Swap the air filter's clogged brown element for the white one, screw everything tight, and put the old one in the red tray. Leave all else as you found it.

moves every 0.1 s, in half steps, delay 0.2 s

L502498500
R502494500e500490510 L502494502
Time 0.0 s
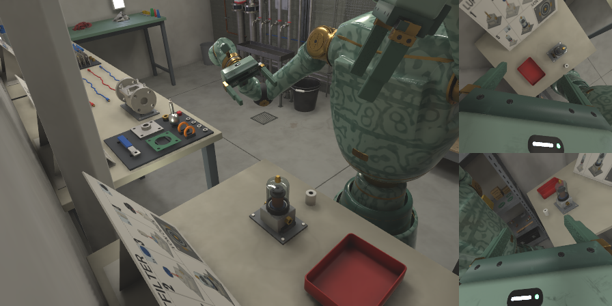C534 R515595468547535419412524459110e524630545 L543545357461592499523511597110e597512419

R502484502e501466530 L502482502e502488502
R504470502e501444544 L504468504e502476502
R504458502e501428544 L506456502e502468502
R502448502500500502500e501420538 L504448502500500502500e502464498
R500446502e501422532 L502446500e502462498
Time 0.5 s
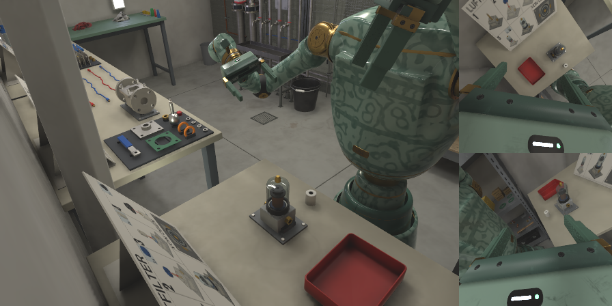C534 R515589468547535419412524459110e523620552 L544538358461592499523511597110e598508419

R500448502e503428526 L500450500e502462496
R502454500e505436522 L500456500e502462498
R500458500e506440518 L500458500e502464498
R500456500e504438516 L502456500e500464496
R500454500e504440516 L500456500e500464498
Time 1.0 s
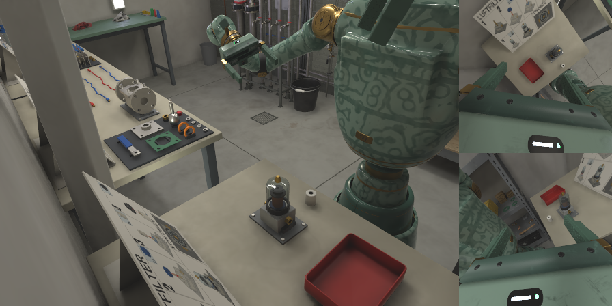C534 R515576468547535419412524459110e524601558 L544525358461592499524511597110e598497419

R500456500e504440516 L500456500e500464496
R500460500e504442514 L500460498e500464496
R500460500e504442514 L500458498e500464496
R500458500e504440514 L500460498e498466496
R500460500e504440514 L500462500e496466498
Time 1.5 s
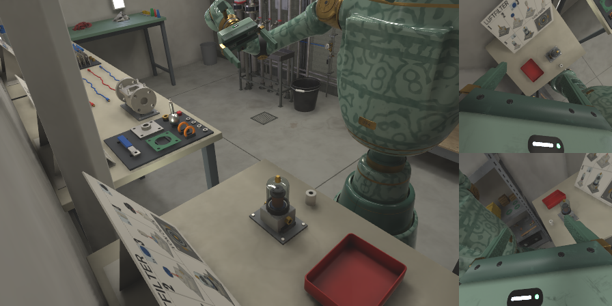C534 R515564468547535419412524459110e525584562 L543514357461592499524511597110e598488418

R500468500e506442516 L498470500e494468502
R500482500e506456514 L498484500500500498500e492480502
R498496500500500498500e502478510 Le494496500
hold
hold
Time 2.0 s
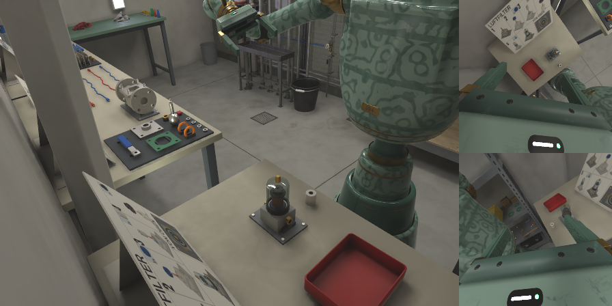C534 R515558468548535419412524459110e526572565 L543508357462592499524510597110e597482417

hold
L504496500
B501501503
B506502514
B513505530
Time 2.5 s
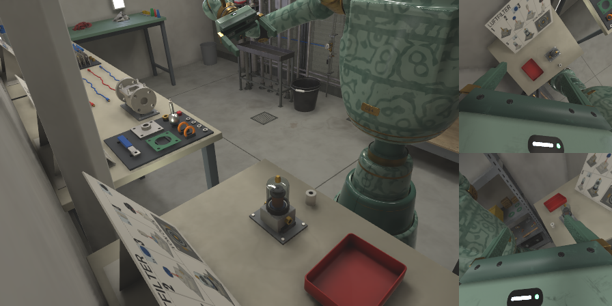C534 R515558467548534419412525458110e525572565 L543508357461592499523511597110e597482417

B518507544
B521509551
B521509551
B518508545
B512505532
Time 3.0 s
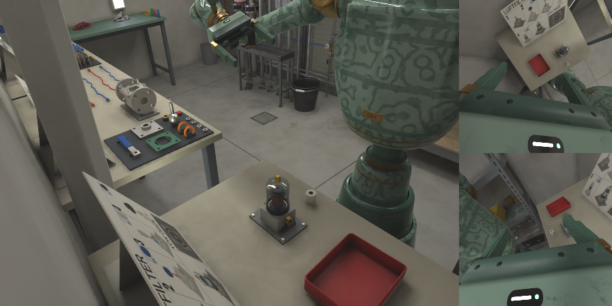C534 R512558442560535428420525446110e508572540 L557508337462592494509510599110e601482405

B506502515
hold
hold
hold
R502498498
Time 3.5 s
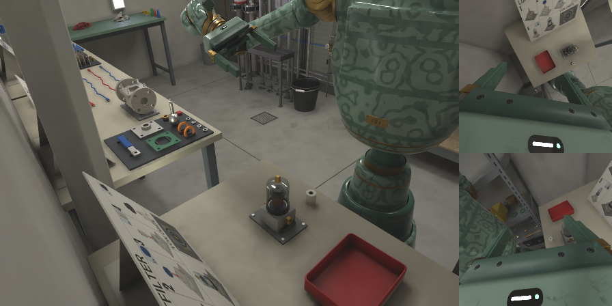C534 R513558433564534431423525441110e502572531 L563508331462592491503511599110e603482401

hold
hold
hold
R506502494501502472500
R510504484501504444495
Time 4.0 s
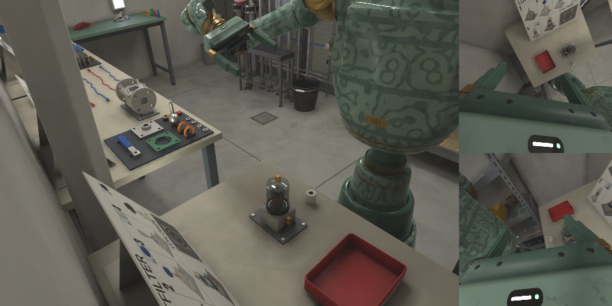C534 R513558433564535431423525441110e502572531 L563508331462592491503511599110e603482401

R511506476504508420500
R507508474506510406500
R505510470509514396500
R503514466515518392495
R501518464519520390500
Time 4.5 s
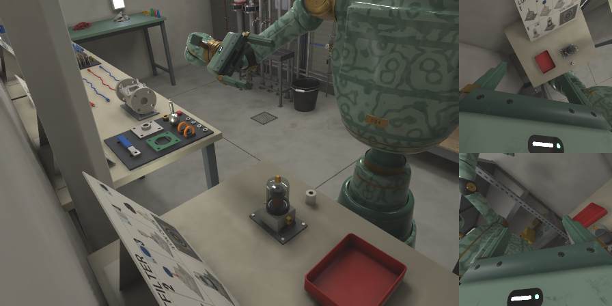C534 R514560427567488426456574448105e513590526 L563508331463592491503510599110e603482401

R499522462523522389500
R497526462527522391500
R495532462531520393495
R495536460531518393500
R497538460531516393500
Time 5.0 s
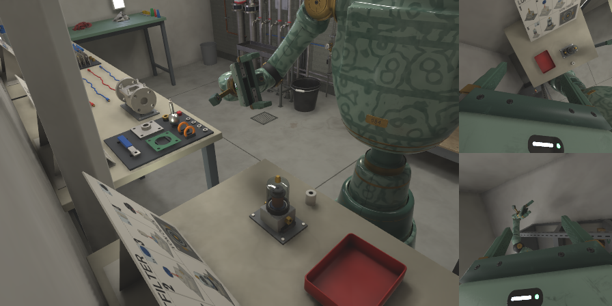C534 R513566417521460411537588469095e533605529 L563508331462592491503510599110e603482401

R497540462529514395500
R499544464530514397496
R499546466534518401500
R499552466540520407497
R501556468546520413500
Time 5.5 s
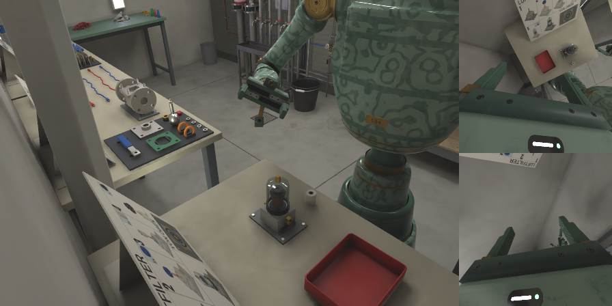C534 R513577407480486403593527477091e524598531 L563508331462592491503511599110e603482401

R505558470550520419500
R509556472556520423500
R513556474560520427495
R517554478566522434500e473486367
R518550482571526440500e473468363
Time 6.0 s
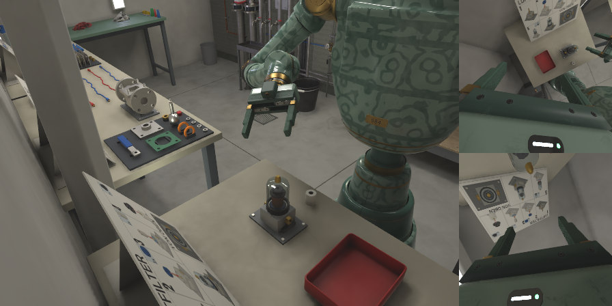C534 R514592398475548416586471458083e513596509 L563508331462592491503511599110e603482401

R518544486573528448500e475450367
R518540490571530456495e479436378
R516534494567532466500
R514528496561534475500
R512522496556530481500
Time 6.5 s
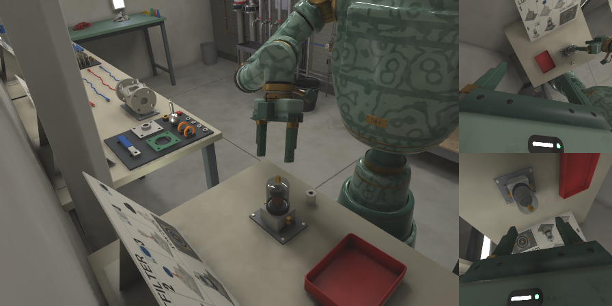C534 R519604394492594467556477421078e507583476 L563508331462592491503511599110e603482401

R510516498546526485500
R506506500526516491500
R502500502508506496497
R502500502500500498497
hold
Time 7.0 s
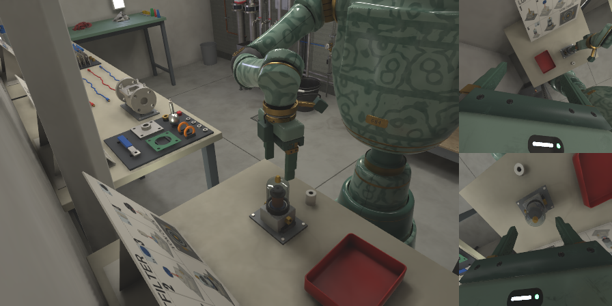C534 R521607393499600500539500408077e507571462 L563508331462592491503511599110e603482401

hold
R500498500500500500500
hold
hold
hold
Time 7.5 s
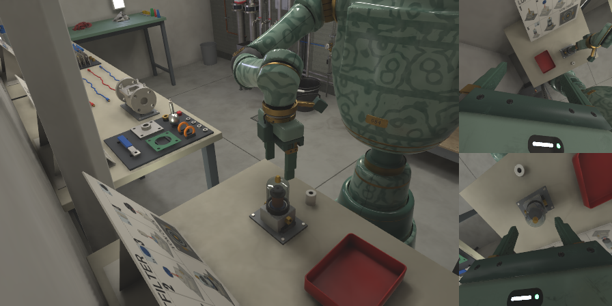C534 R521607393500600500539500408075e507571462 L563508331462592491503510599110e603482401

hold
R500508500500512500500
R500520500500526500500
R498536502500546500500e508522506
R498552502500564500500
R500564500500574500500
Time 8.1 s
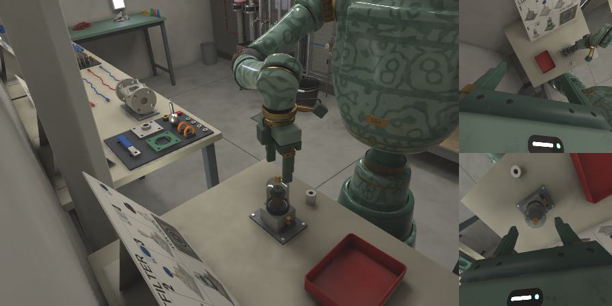C534 R520611393500600500521500402075e508573463 L563508331462592491503511599110e603482401

R500570500500574502500
R500564502500560502500
R500552502498542502500e516530508
R500534500498524500500
R502518500500510500469
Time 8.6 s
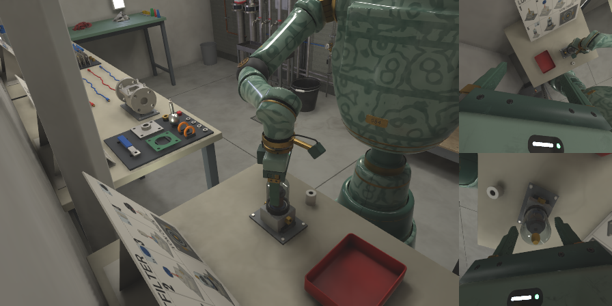C534 R520628393500600500465500406075e511580465 L563508331462592491503511599110e603482401

hold
hold
R500500502
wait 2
R500500502500448500500
R500500502500398500500
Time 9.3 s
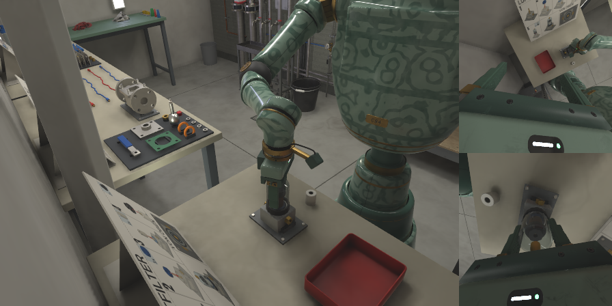C534 R520630393500600500460500408053e512581465 L563508331462592491503510599110e603482401

R500500502500378500500
R502500502500378498500e506512500
R502500502500376498500
R502500502502376498500
R502500502502378498500
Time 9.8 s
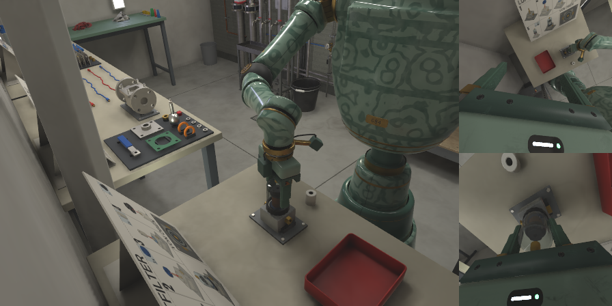C534 R520630393499600499558500418053e513583465 L563508331462592491503510599110e603482401

R502500502502378498500
R502500502502378498500e510508498
R502500502502376500500
R502500502502376500500
R502500502504378500500
